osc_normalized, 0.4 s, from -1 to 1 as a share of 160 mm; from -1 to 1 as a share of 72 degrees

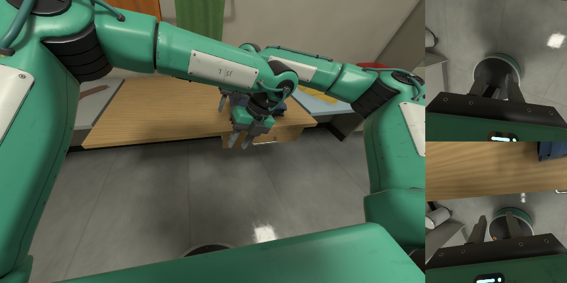R 632 -145 914, 0 29 -96, 0 -96 -29, 40. L 430 -140 917, 0 30 -95, 0 -95 -30, 40. Base. Head -9 46. Camera 134 -13 1251, 69 -10 -72, -15 -99 0

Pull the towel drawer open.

[-0.001, 0.002, 0.001, 0.000, 0.000, 0.000, 0.27, 0.001, 0.002, 0.000, 0.000, 0.000, 0.000, 0.28, -0.221, 0.264, 0.000, 0.000, 0.000]
